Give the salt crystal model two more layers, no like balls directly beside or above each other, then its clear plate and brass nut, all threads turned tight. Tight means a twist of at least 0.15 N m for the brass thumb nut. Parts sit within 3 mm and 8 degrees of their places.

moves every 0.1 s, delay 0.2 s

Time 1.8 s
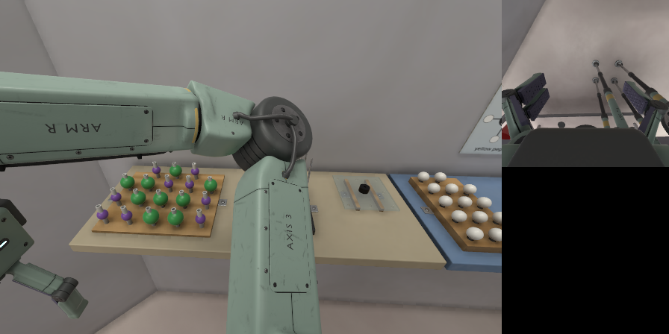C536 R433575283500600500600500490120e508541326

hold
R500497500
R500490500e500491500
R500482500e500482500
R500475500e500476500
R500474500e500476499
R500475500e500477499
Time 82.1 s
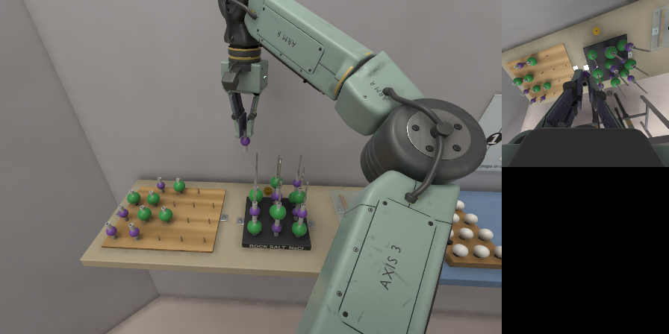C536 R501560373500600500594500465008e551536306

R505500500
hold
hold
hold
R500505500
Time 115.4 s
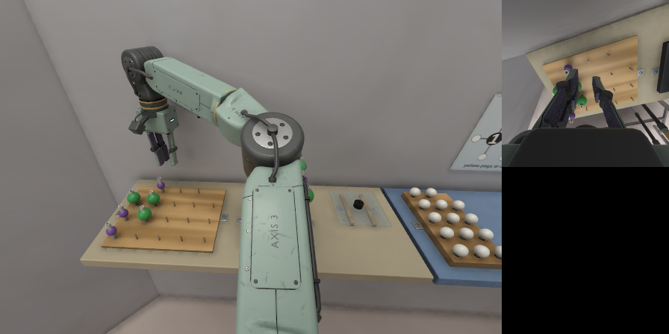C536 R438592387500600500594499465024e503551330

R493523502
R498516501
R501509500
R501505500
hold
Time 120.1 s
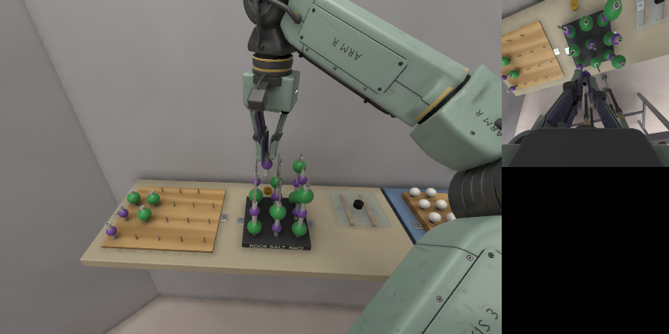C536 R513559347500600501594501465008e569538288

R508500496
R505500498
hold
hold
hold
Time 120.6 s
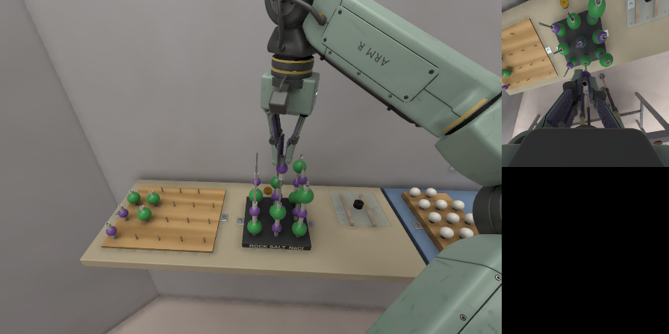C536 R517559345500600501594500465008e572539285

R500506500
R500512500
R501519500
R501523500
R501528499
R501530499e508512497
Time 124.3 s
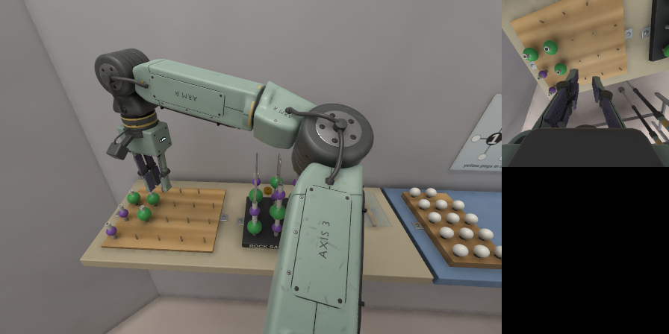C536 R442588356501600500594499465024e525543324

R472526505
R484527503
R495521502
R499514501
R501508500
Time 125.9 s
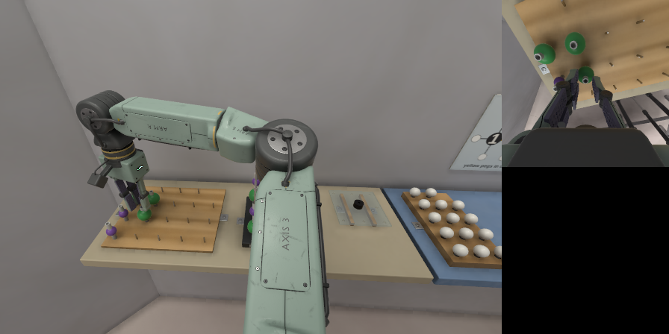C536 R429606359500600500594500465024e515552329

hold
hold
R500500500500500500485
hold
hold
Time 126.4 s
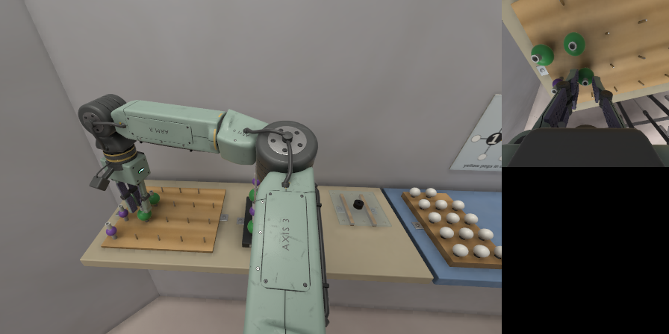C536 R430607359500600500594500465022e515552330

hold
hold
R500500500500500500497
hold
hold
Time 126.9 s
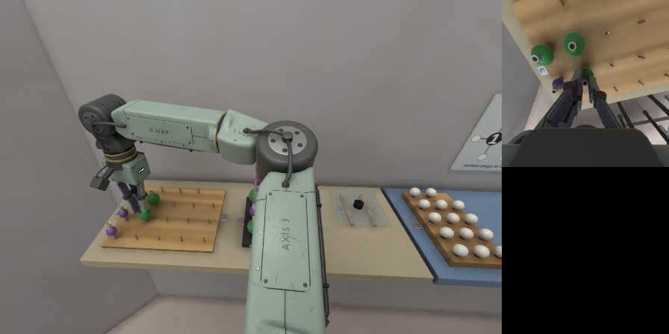C536 R430607359500600500594500465009e515552330

hold
hold
R500494500
R500486500
R503475500
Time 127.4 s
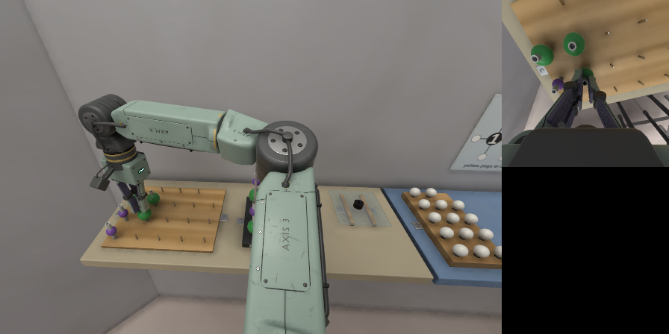C536 R430607359500600500594500465008e515552329

R508468500
R519464500
R531464500
R541467500
R546471500
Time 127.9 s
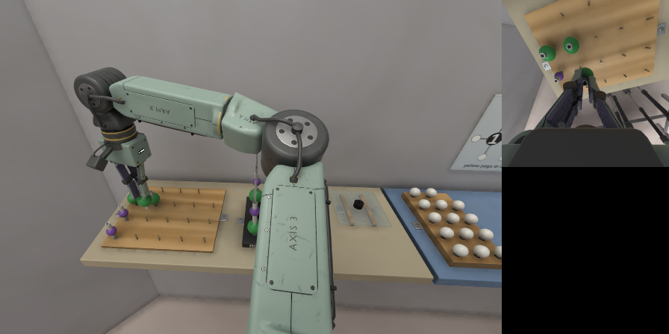C536 R437591359500600500594500465008e520545326

R549474500
R550474500
R550474500e533490480
R548475500
R548475500
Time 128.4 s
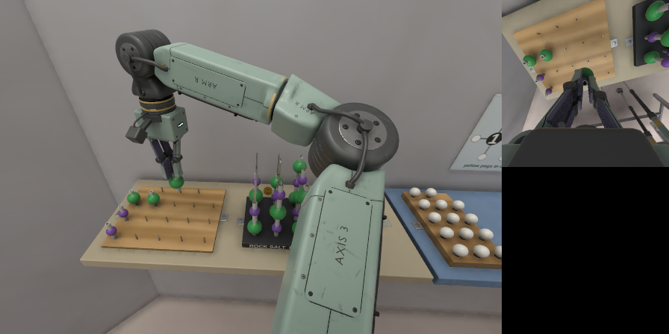C536 R462576359500600501594501465008e538540317

R549474500
R549474500
R549474500
R548475501
R549476501
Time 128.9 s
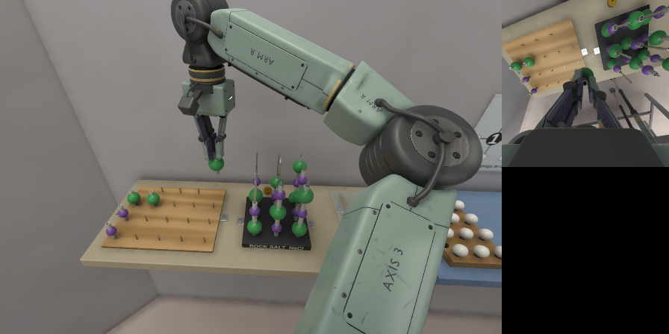C536 R486563358500600501594501465008e552538307

R548481500e517495480
R547486500e516492477
R541491500e514492478
R532496500e510495484
R521499500e507498490
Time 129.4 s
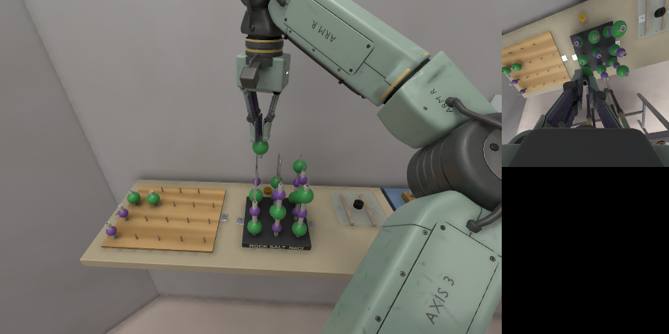C536 R511554358500600500594501465008e561535296

R514500500e505499494
R508500500e502499497
R505500500
hold
hold
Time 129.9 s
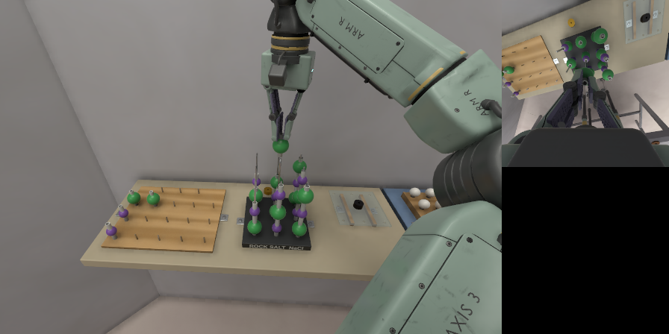C536 R518554358500600500594500465008e563535292

hold
R500505501
R500510501
R500517500
R500521500
R500528500
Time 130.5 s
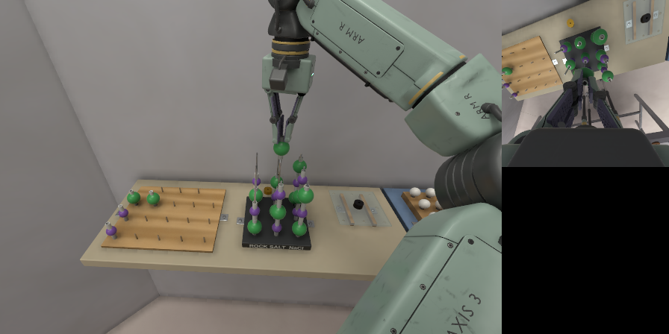C536 R518557359500600500594500465008e565536292

R500534500
R500535500
R500530500
R500520500
R500514500
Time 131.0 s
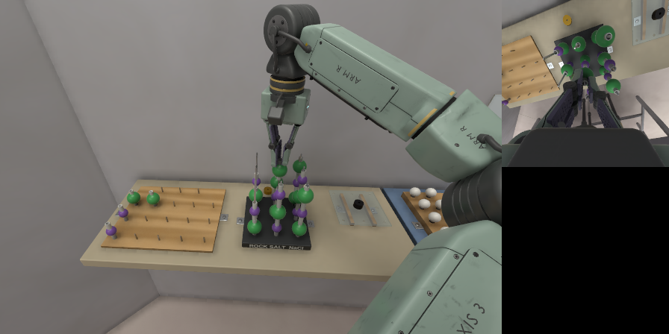C536 R518573359500600500594500465008e570544292

R500507500
R500504500500500500522
hold
hold
hold
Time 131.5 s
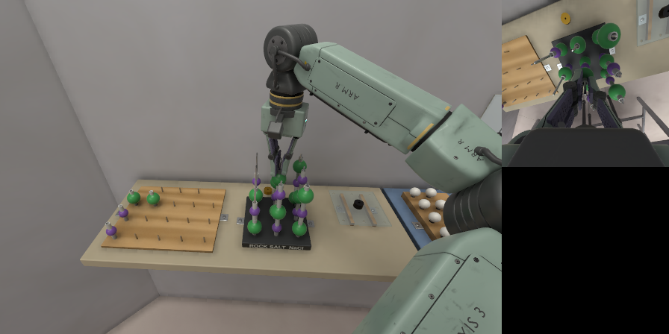C536 R518577359500600500594500465012e571546292

hold
hold
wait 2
R500494500500500500494
R500486500
R499475499
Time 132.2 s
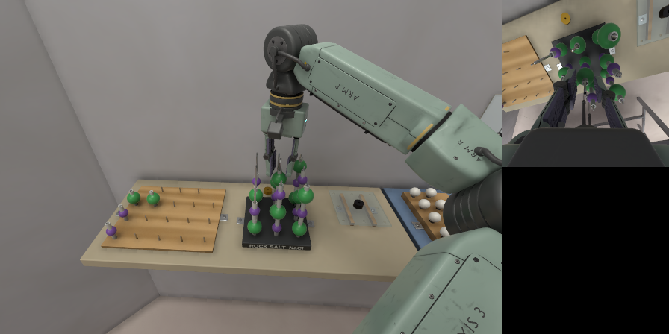C536 R518577359500600500594500465030e571546292

R497467499e489481500
R489468499
R478475497
R464487495
R454498494
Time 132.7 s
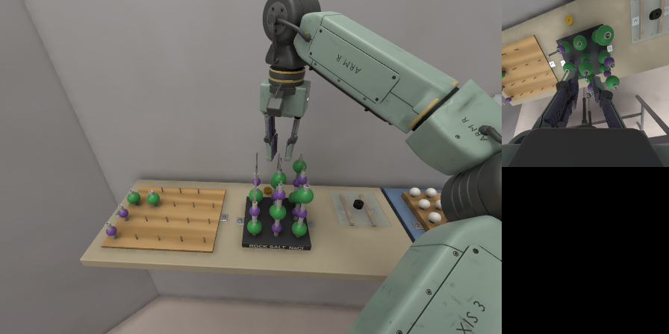C536 R515564358500600500594500465024e565538293

R447508493
R446514493
R446518492e479496517
R447519492e478504523
R446520492e476511528
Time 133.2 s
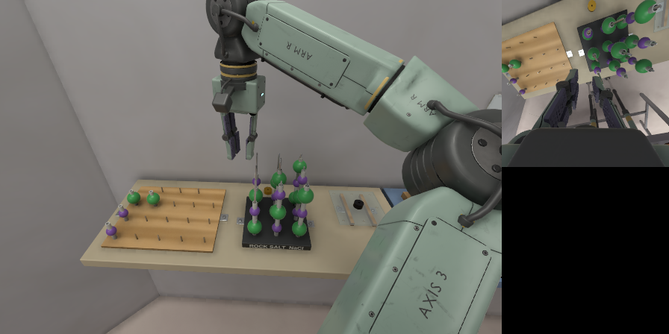C536 R491565355501600500594499465024e555535302

R447520493e473510527
R448520493
R447519492
R447519493e465514526
R447519493e462517527
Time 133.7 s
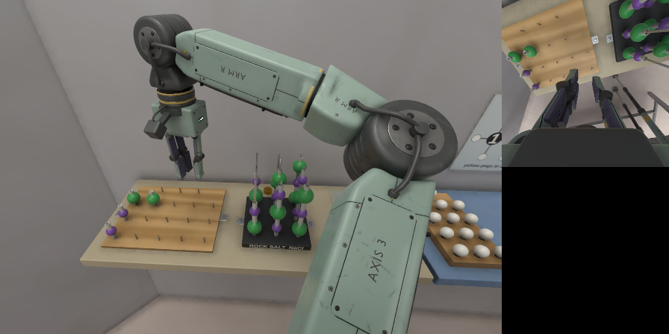C536 R463575351501600500594499465024e540538314

R447519493
R446519493
R446519493
R448520493
R452521493
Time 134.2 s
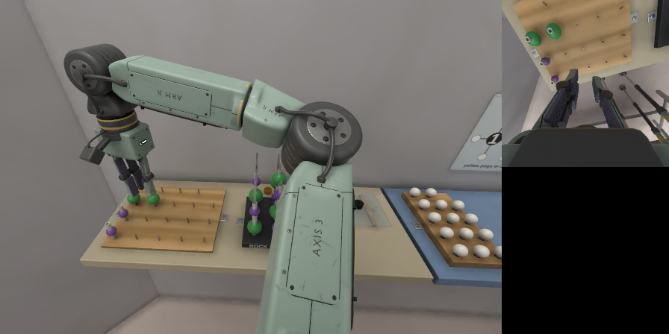C536 R436585347501600500594499465024e519543325

R458523494
R470526497
R483527499
R494522500
R499514500
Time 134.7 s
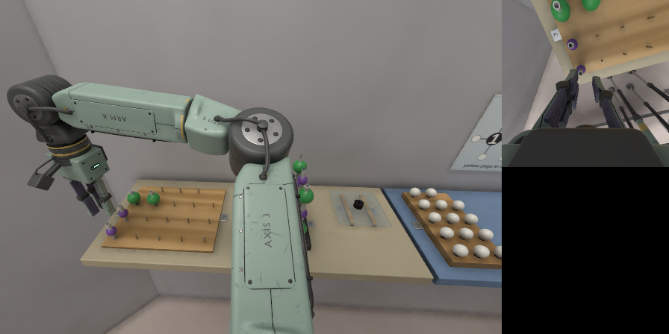C536 R415597344501600500594499465024e503548329

R500508500
R500505500
hold
hold
hold
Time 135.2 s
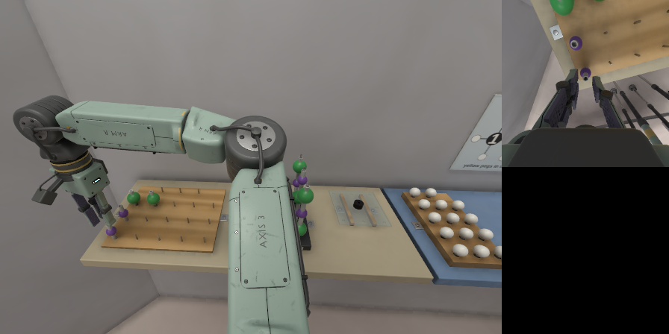C536 R414603344500600500594500465024e503550330

R500504500
R500508500
R501510501
R501508501
R500506500
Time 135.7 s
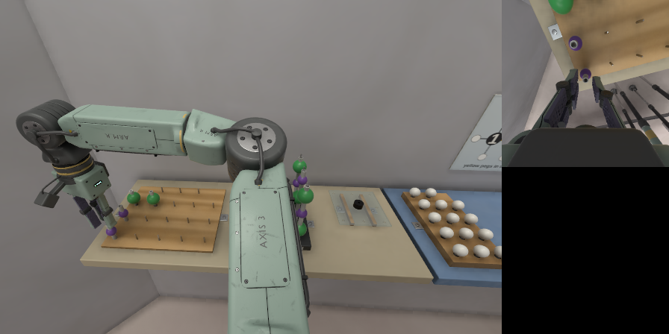C536 R414606344500600500594500465024e503552330

R500504500
hold
hold
R500500500500500500484
hold
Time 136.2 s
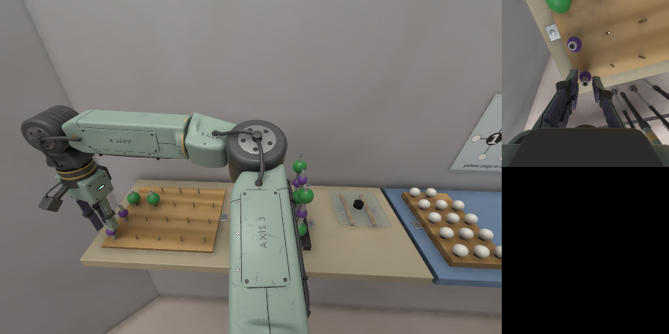C536 R414608344500600500594500465024e503552331

hold
hold
hold
hold
hold
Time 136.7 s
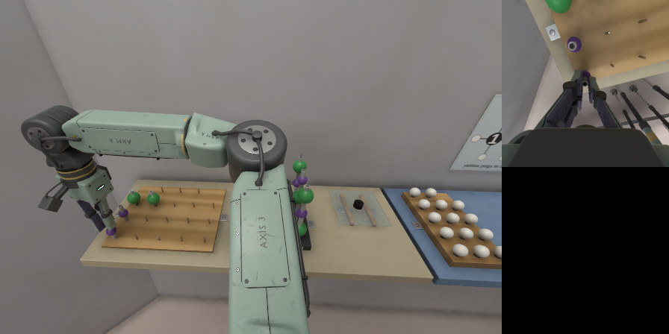C536 R414608344500600500594500465008e503552331

hold
R500494500
R500486500
R503474501
R509467503
R522463506
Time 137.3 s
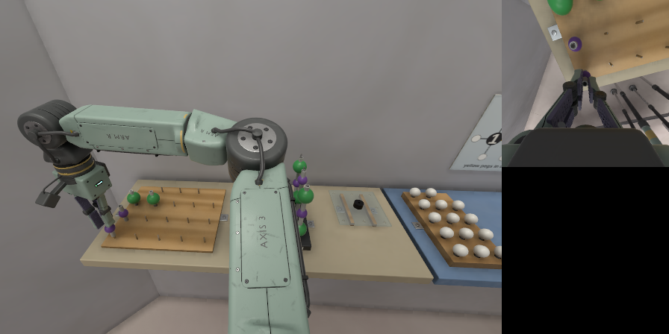C536 R415602344500600500594500465008e503550330

R535464509
R545469511
R548474513
R551476514
R550476514
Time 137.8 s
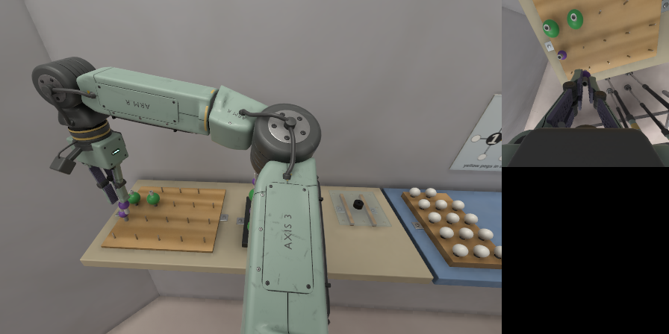C536 R432586349500600500594500465008e518543326

R550476513
R550476513
R550477513e530493484
R551477514e528493483
R550477514
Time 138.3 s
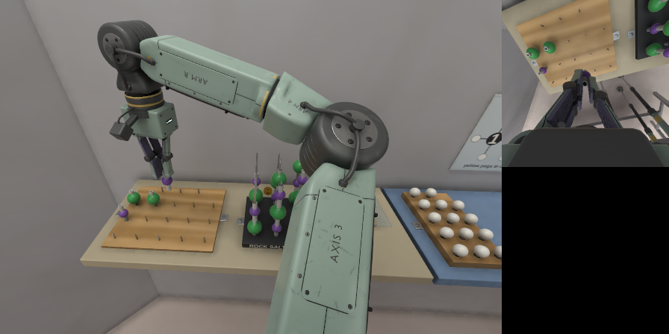C536 R458573356500600500594500465008e536541318

R551478514
R552481514
R552484514
R554487515
R553491514
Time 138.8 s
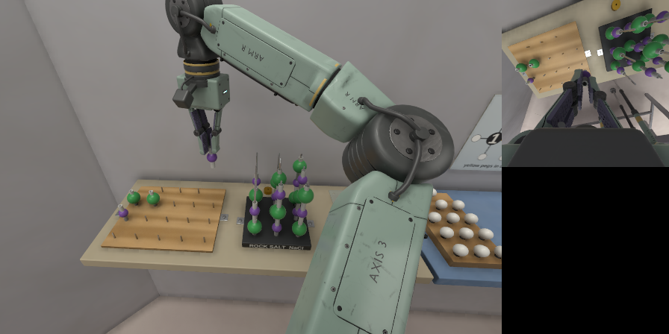C536 R485562363500600500594500465008e548539311

R553494514e519500485
R552497514e516497485
R544499512e512497488
R534500509e509499491
R523500506e505499494
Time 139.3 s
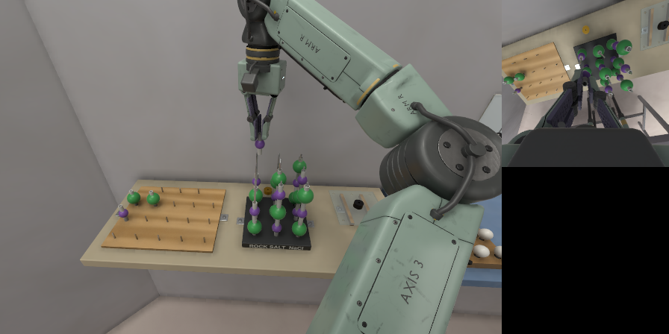C536 R511560370500600500594500465008e557540304

R515500504e503499496
R508500503
R504500502
hold
R500500500
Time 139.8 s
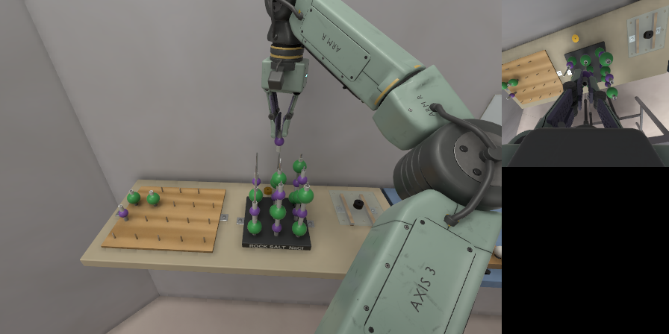C536 R519560372500600500594500465008e559539302

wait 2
R500505500
R500511500
R501518500
R501523500
R500529500
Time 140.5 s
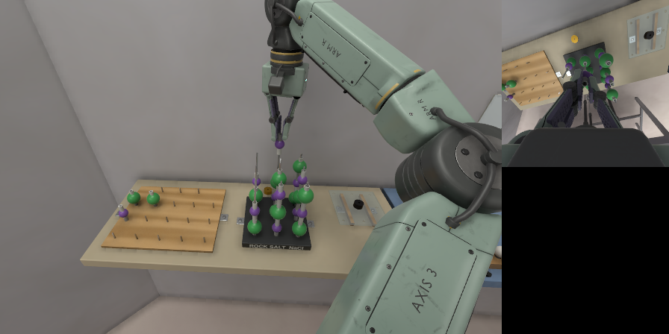C536 R519563372500600500594500465008e560541302

R500530500
R500524500
R500515500
R500509500
R500505500500500500521
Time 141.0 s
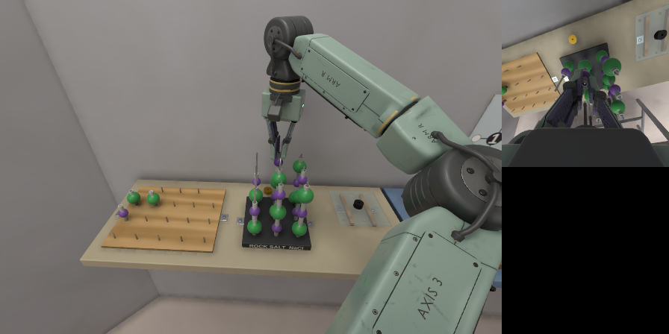C536 R519576372500600500594500465008e565548301

hold
hold
hold
hold
hold
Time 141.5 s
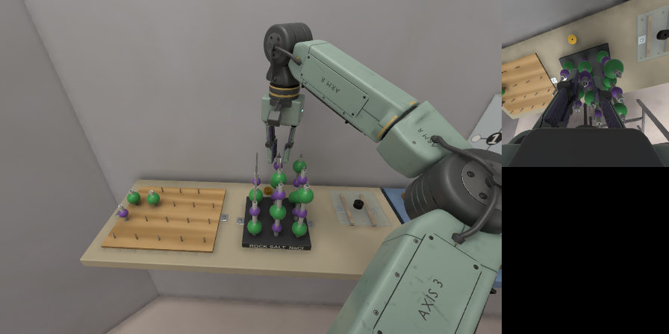C536 R519577372500600500594500465030e565548301

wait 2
R500494500500500500494
R499488500
R493482500
R485480500
R471485500
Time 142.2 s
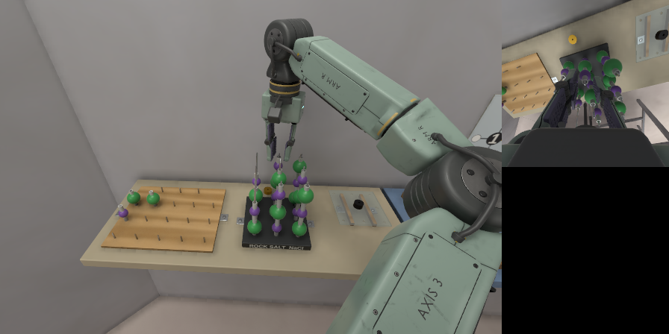C536 R519574372500600500594500465024e563546302

R459493500
R450501501
R447505501
R446510501
R446513501
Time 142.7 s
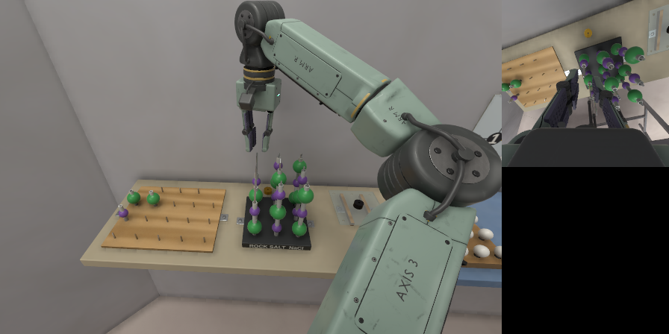C536 R500570372501600500594499465024e553543309

R447516500
R447518500
R448519501
R448519501
R448519501
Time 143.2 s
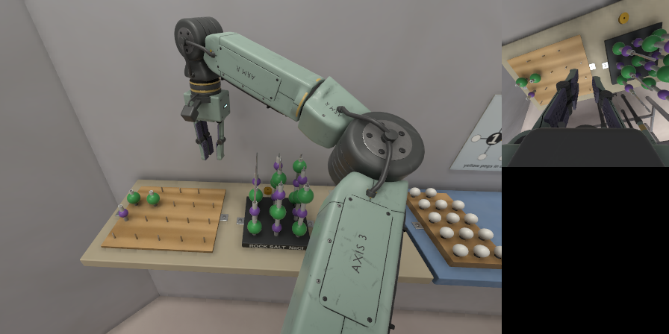C536 R473577373501600500594499465024e537544320

R447519500
R449519501
R448519501
R453520501
R459523500
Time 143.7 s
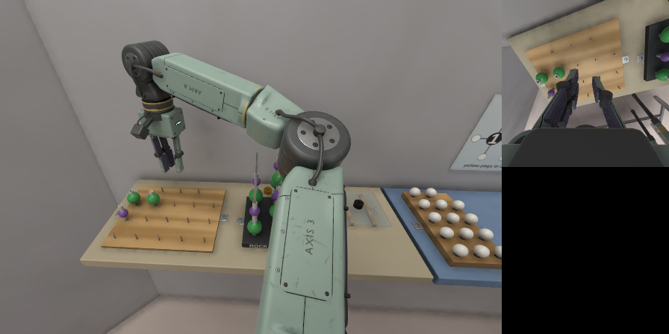C536 R446587373501600500594499465024e518548328

R473526500
R485526500
R495521501
R498514500500500501500
R500508500
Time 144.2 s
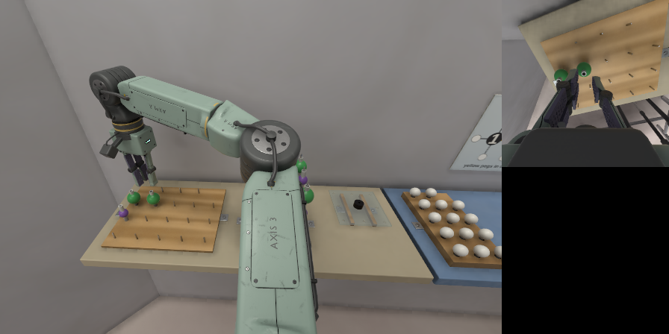C536 R430599373501600500594499465024e508554331

R501504500
hold
hold
hold
R500504501
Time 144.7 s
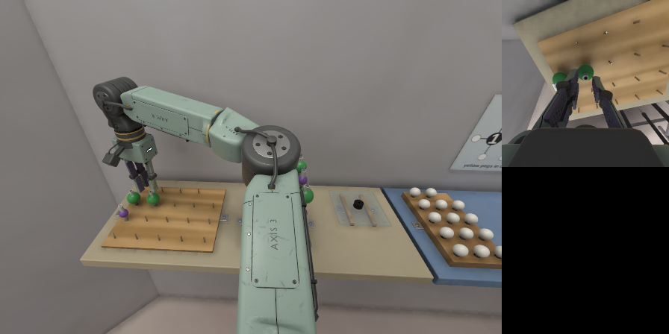C536 R430603373500600500594500465024e509555331

R500509501
R500511501
R501509501
R501506500
R500503500
hold
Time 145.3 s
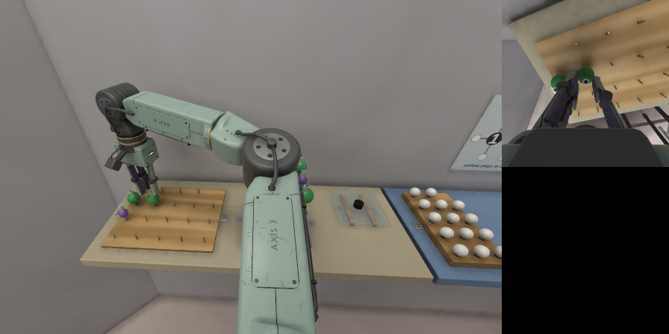C536 R430607374500600500594500465024e510557332

R500500500500500500485
hold
R500500500
hold
hold
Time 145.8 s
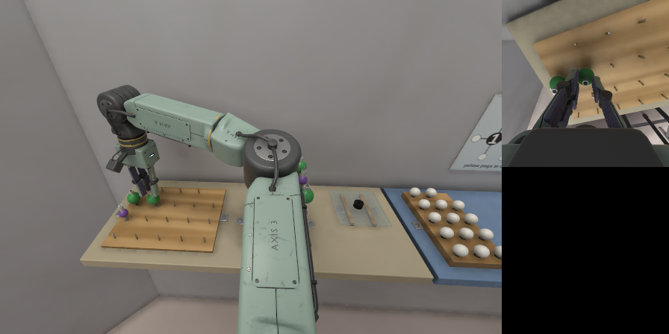C536 R430607374500600500594500465017e510557332

R500500500500500500497
hold
hold
R500494500
R500487500
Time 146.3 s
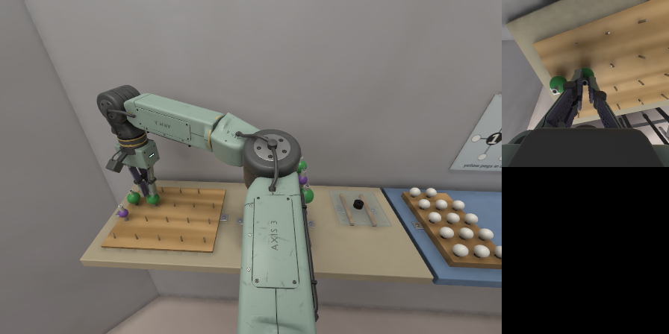C536 R430607374500600500594500465008e510557332

R503476499
R507468497e504481493
R518462493
R529460489
R538466485
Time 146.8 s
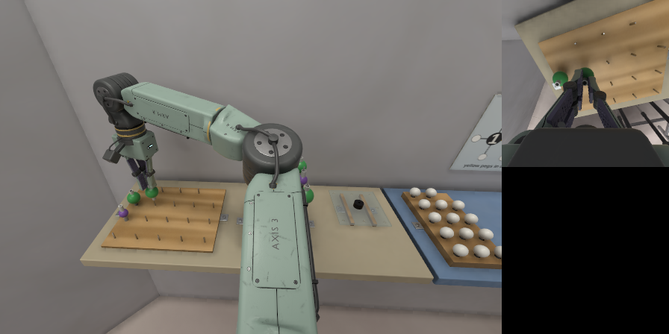C536 R432597373500600500594500465008e512550329

R543470484
R545472483
R545472483
R545473482
R544473482
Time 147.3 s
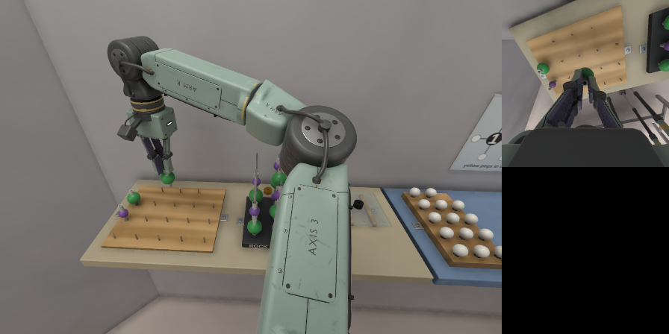C536 R453580365500600501594500465008e531542321

R544473483
R546473483
R546476482
R548478482
R547483482
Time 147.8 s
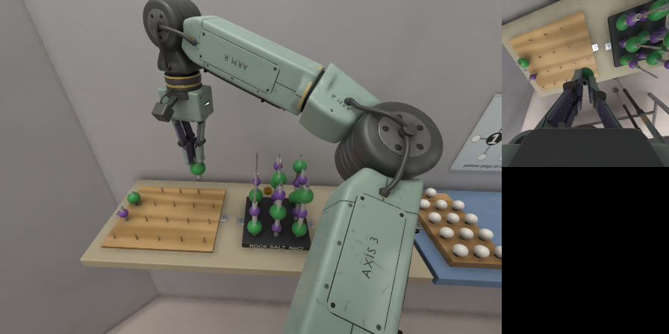C536 R476566356500600501594500465008e549538309

R546489483
R540494485
R531497488e520503481
R521499492
R513501495
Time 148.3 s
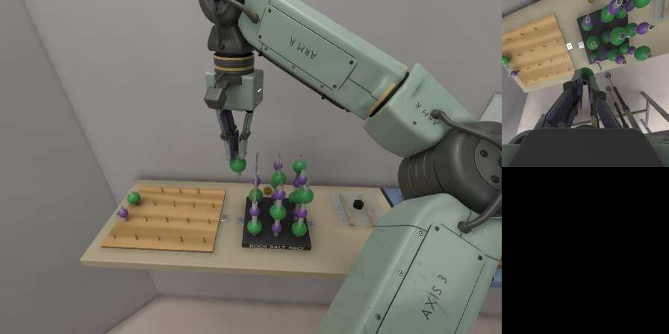C536 R498559347500600501594500465008e563540298

R508501498
R505500499
hold
hold
hold
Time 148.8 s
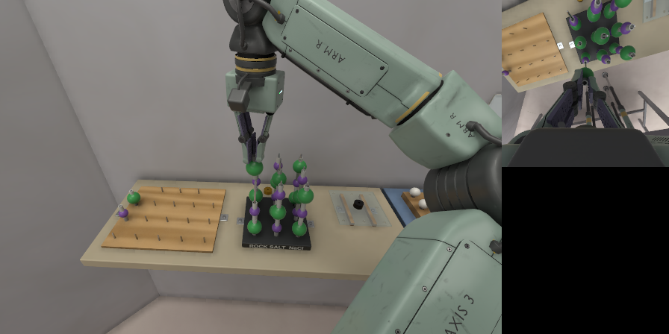C536 R503559345500600500594500465008e565540295

R500505501
R500511501
R500519501
R500524500
R501529500
R501529500e509512497
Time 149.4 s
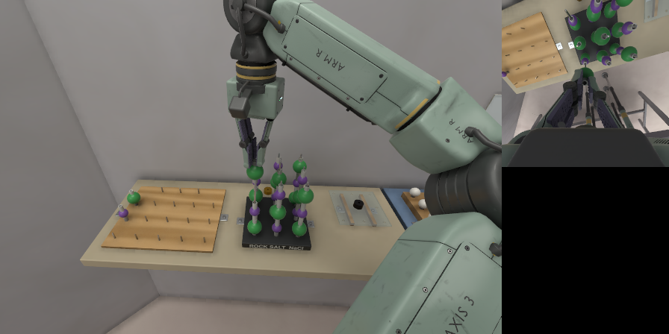C536 R503564346500600500594500465008e567544295

R500525500e507506495
R500516499e504499494
R500508499e502495493
R500505500500500500522e501493493
Re500495496
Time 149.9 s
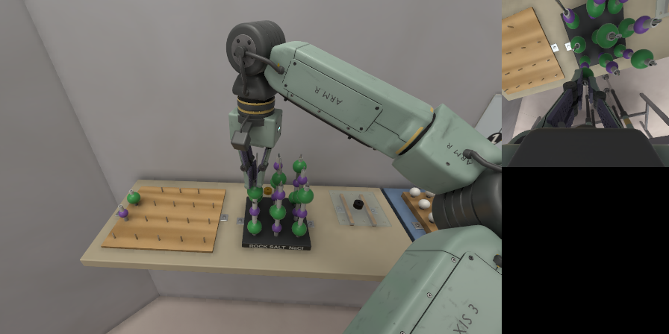C536 R504576346500600500594500465008e570546293

hold
hold
hold
hold
hold
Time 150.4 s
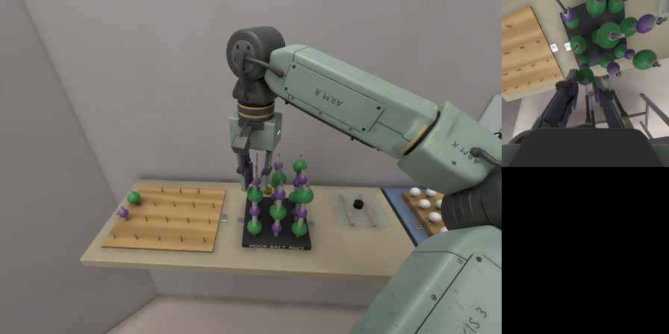C536 R504577346500600500594500465030e570545292

hold
R500494500500500500494
R498486500
R493476501
R485470502
R474474504
